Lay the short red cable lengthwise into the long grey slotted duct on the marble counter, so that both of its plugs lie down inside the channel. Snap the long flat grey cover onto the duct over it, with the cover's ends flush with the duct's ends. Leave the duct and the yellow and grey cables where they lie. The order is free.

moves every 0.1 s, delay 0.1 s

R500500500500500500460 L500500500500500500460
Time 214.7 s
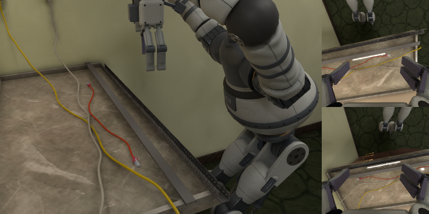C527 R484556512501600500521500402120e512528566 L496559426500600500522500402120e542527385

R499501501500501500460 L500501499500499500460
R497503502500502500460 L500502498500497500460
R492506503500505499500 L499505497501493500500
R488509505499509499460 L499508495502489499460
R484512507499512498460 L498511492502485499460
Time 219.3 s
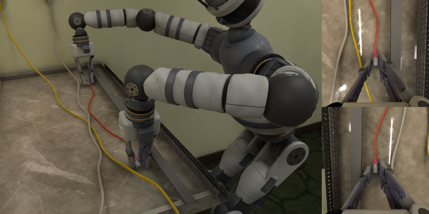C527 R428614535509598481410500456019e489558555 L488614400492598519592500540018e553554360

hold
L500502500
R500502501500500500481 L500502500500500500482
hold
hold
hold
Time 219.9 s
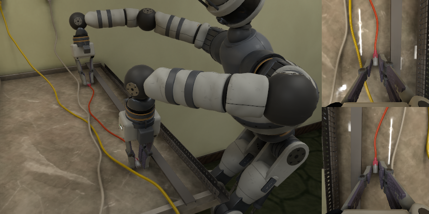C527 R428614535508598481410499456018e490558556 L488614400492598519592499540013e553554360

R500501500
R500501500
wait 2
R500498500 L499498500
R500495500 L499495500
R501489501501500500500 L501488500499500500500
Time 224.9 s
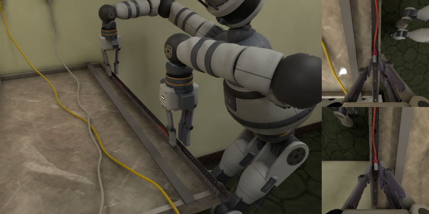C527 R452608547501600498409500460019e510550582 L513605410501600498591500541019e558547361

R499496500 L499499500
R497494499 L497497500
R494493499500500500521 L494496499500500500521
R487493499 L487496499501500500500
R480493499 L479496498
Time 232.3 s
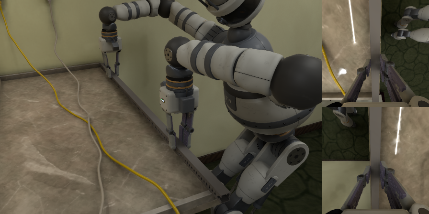C527 R452610547501600499409500459022e509550582 L513607410501600497591500541022e558547361

R500496500 L500496500
hold
hold
hold
R500501500 L500501500
R500502500 L500502500
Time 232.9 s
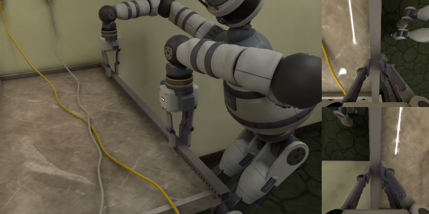C527 R452609547501600499409500459022e509550582 L513606410501600497591500541022e558546361

R500503500 L500502500
R501503500499500500517 L500502500500500500517
L500502500
hold
R500500500
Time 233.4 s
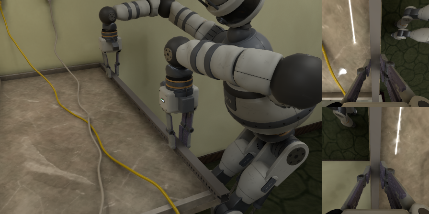C527 R452610547501600499409500460022e510550583 L513607410501600497591500541022e558547361

hold
hold
R500499500 L500499500
R500494500 L500494500
R500487500 L500486501
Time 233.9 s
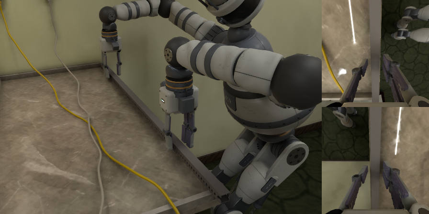C527 R452610547501600498409500459039e510550583 L513607410501600498591500541039e558547361

R500476501e501495498 L500476501e502495501
R500469501e500496498 L500470501
R499472501e498498497 L500473500
R499480500e498498497 L499480500500500500500
R500490500 L499489500
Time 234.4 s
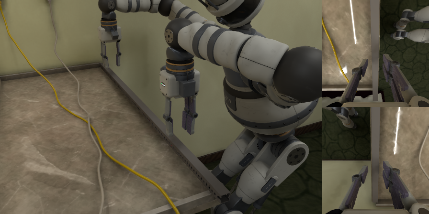C527 R452599547501600498409499459039e510548582 L513595411501600498591500541039e559544362

hold
hold
hold
hold
hold
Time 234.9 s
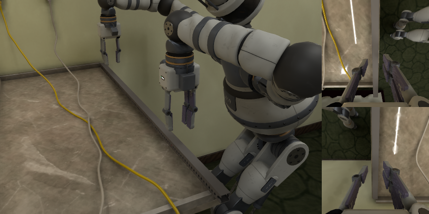C527 R452596547501600498409500459039e510548582 L513593411501600498591500541039e559543363

hold
hold
hold
hold
hold
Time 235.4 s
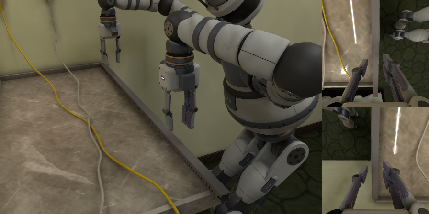C527 R452596547501600498409500459039e510548582 L513593411501600498591500541039e559543363

done
